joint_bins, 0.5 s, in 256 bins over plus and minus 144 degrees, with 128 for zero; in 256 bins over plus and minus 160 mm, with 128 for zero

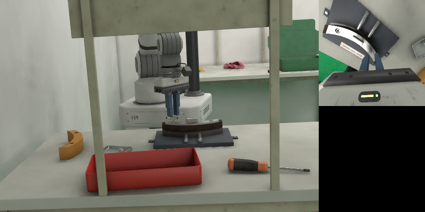R joints -28 17 125 0 38 154, 419 191 944, -1 -1 -100, 81 -58 0, 16. Torso joints 498. Camera 1737 568 1255, -93 -30 -21, -29 95 -6

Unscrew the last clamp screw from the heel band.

128 130 129 128 125 128 37 128
